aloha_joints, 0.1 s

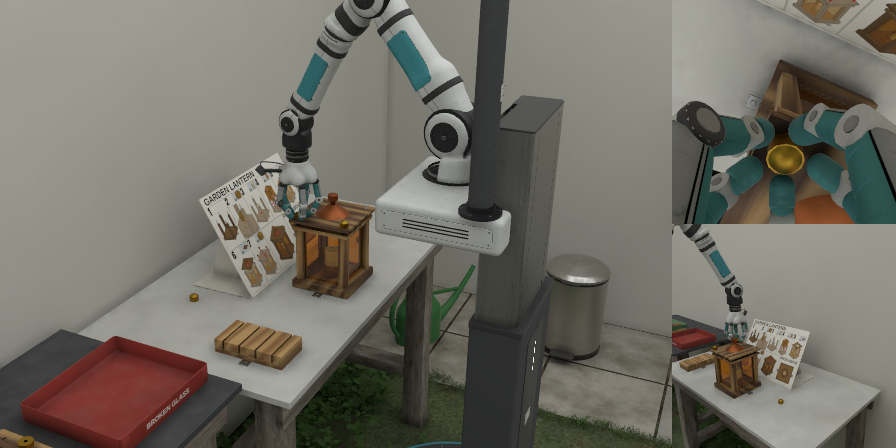R joints 8 31 119 1 30 112, 506 -58 222, 0 1 -100, -50 -87 0, 31, tips 0 -24 145, 21 -10 146, 15 18 145, -14 17 145, -22 -6 145. Torso joints 839. Base. Camera -486 1676 1073, 41 -81 -41, -89 -45 -1
[0.135, 0.547, 2.081, 0.013, 0.517, 1.948, 0.19, 0.000, -0.024, 0.145, 0.021, -0.010, 0.146, 0.015, 0.018, 0.145, -0.014, 0.017, 0.145, -0.022, -0.006, 0.145, 0.839, 0.000, 0.000, 0.000]

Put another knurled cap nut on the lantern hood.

[0.135, 0.540, 2.083, 0.013, 0.523, 1.948, 0.24, 0.000, -0.028, 0.146, 0.026, -0.009, 0.147, 0.017, 0.022, 0.146, -0.016, 0.021, 0.146, -0.026, -0.008, 0.146, 0.839, 0.000, 0.000, 0.000]
